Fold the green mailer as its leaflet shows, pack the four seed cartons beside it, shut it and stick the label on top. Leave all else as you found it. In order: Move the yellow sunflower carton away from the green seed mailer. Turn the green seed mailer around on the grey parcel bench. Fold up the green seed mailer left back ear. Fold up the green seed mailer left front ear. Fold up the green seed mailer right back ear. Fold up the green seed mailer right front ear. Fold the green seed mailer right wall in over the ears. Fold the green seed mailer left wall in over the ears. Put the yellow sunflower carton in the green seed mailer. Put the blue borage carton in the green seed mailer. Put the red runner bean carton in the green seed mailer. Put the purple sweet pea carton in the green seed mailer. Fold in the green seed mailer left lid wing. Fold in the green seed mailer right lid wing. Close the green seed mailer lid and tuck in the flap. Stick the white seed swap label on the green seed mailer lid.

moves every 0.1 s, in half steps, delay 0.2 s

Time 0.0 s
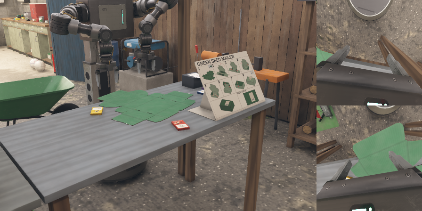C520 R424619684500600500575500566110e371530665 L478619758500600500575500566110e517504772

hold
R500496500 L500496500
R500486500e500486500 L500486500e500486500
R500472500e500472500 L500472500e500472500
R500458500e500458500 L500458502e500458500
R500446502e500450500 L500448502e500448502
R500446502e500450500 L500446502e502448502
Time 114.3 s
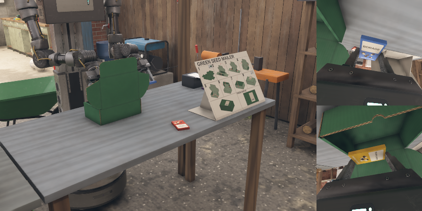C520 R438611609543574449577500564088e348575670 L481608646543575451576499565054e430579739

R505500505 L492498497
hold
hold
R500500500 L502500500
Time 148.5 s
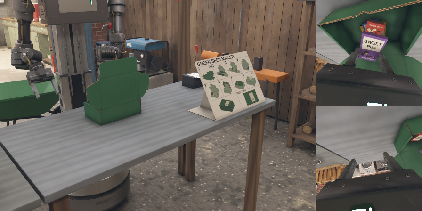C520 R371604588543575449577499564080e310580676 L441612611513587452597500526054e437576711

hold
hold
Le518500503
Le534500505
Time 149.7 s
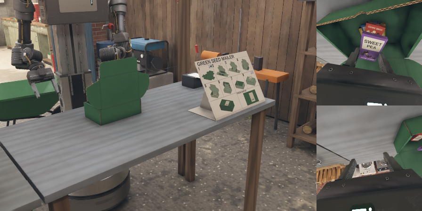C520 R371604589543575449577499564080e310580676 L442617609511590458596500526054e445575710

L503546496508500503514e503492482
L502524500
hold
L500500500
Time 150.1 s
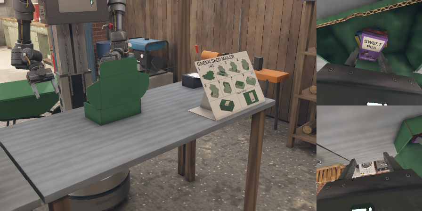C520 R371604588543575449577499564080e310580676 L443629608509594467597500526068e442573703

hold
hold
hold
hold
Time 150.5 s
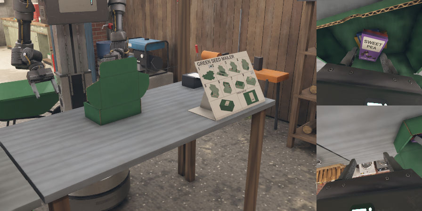C520 R371604588543575449577499564080e310580676 L443629608508594467597500526068e442573703

L497476504
L495452507
L491426509
L488416512
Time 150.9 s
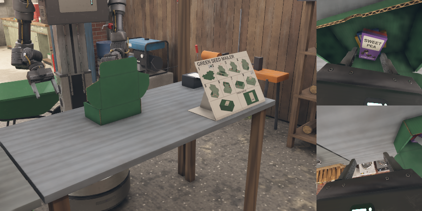C520 R371604588543575449577499564080e310580676 L442625608508594467597500526068e442573704

L490420511
L495438509
L497466506
L498488502
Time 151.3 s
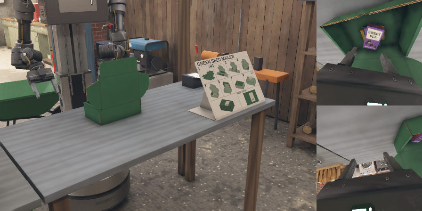C520 R371604589543575449577499564080e310580676 L441610610508594467597500526068e443573705

hold
hold
hold
B496500501
B485500505
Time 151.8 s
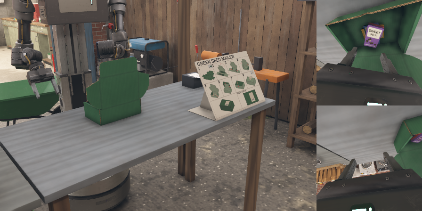C520 R371604588543575449577499564080e310580676 L440609610508594467597500526068e443573704

B470500509
B457500508
B448500510
B445500512
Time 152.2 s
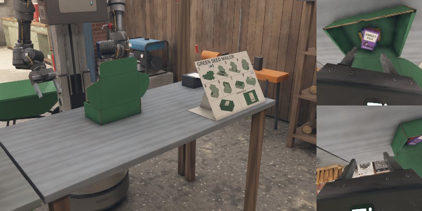C520 R372605593544575451575499566080e308580680 L441609617509594468596501529068e440573712

B448501512
B457501510
B469501509
B485501504
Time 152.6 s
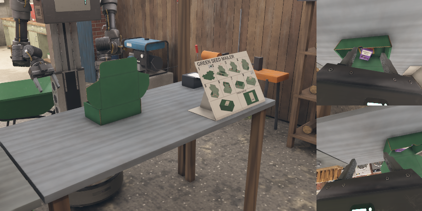C520 R363604616547574453571500570080e295580699 L430608643511594468594500534068e425573739

hold
hold
hold
hold
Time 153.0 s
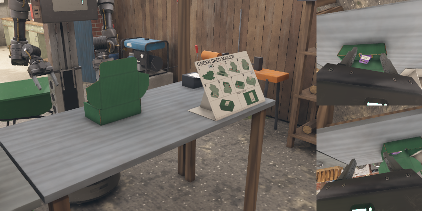C520 R361604620547575453571499571080e293580702 L428608648512594468594500535068e422573742

hold
hold
hold
hold
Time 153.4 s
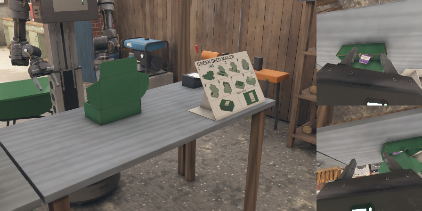C520 R361604620548575453570499571080e293580701 L428608648512594468594500535068e423573742

hold
hold
B500500500
hold
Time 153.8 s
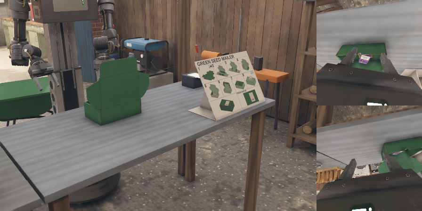C520 R362604619548575454570499571080e293580701 L429609648512594468594500535068e423573742

hold
hold
R518496484500494498472 L523494493494506499483
R539492467498486498500 L546486487486510498500e503502508
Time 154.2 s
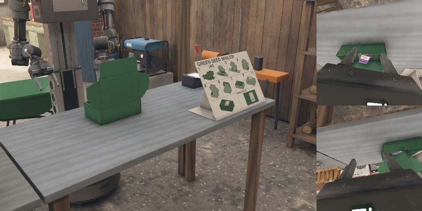C520 R362604620548575454570499571080e293580701 L429609648512594468594500535068e423573742

R562486446497478495500 L576478477478516497500e499502506
R578486435497472495500 L595476469474522496500e492500497
R588482424497468493500 L610472466470524496500e496494483
R590480422499466494500 L612470466470524496500e516486472
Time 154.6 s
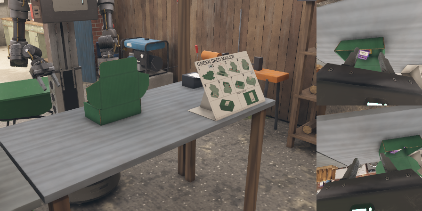C520 R368603614553573457564499577056e296580691 L437606646510591460596502529051e423573743

R592478420499464494500 L616466466468526495500e533478464
R592480422497464493500 L612468466468526495500
R592480422497466493500 L610468467468524495500
R592480422497466493500 L603470471470522496500
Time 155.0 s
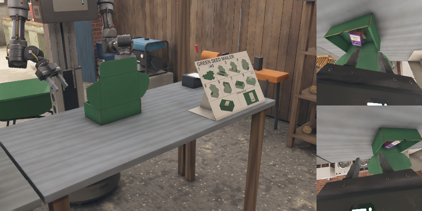C520 R386599599564570469545498589052e306575666 L459600639504581441599503511051e425571738

R590478422497466493500 L584474476476520497500
R585480428495468493500 L565480481482514497500
R569484441497474495500 L536488489490508499500
R549488457499482496500
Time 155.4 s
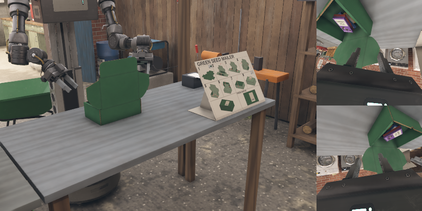C520 R404596583573567484523499597052e319562644 L479595633496568427600501495051e439564732

R526492475498490498500
hold
hold
hold
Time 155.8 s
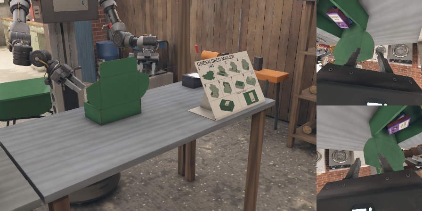C520 R415593573576564494509500600052e329548630 L484593631493564424600500491051e444561731

hold
R523506497 L499506478
R543512496500500502500 L498512455
R553516496 L498516447
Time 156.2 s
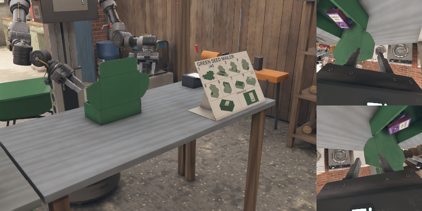C520 R415593573576564493508500600052e329548630 L483593631494565424600500492051e444561731

R545514494500500502472 L498516455502500500473
R525508498 L498508475
R504500503500500500463 L494500497500500498464
R484500512 L488498514
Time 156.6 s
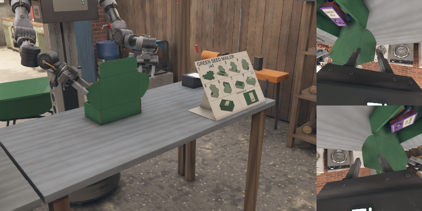C520 R425596572576565494508500600052e338541628 L483596621493565424600501491049e447556725

R479498519500502500471 L481498521500500500481
R482500530 L477500521
R482500526 L478500523
R489500519500500500497 L486498514e491518521
